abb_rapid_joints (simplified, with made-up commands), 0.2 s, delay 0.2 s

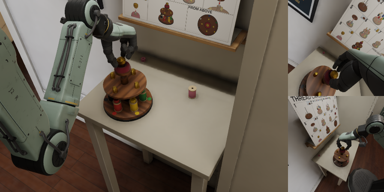R joints -30 -2 128 -11 -90 14, 475 203 215, 0 0 -100, 98 20 0, 36, tips 19 29 149, 31 84 150, 8 84 150, -13 49 79. Torso joints 787. Camera 41 -454 800, 44 56 -70, 73 -67 -8
MoveAbsJ [-29.7,-2.2,128.5,-10.6,-90.4,14.3], v10, fine, tool0;
g_MoveTo 36.4;
Set_thumb [18.9,28.5,148.7];
Set_index [30.7,84.2,150.2];
Set_middle [8.0,83.8,149.6];
Set_ring [-13.4,48.5,78.6];
Set_torso [787.1];

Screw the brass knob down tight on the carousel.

MoveAbsJ [-36.7,-0.5,133.5,-14.9,-98.2,18.1], v200, fine, tool0;
g_MoveTo 36.2;
Set_thumb [18.3,28.9,148.5];
Set_index [30.5,84.6,150.2];
Set_middle [8.0,84.4,149.6];
Set_ring [-13.4,48.6,79.1];
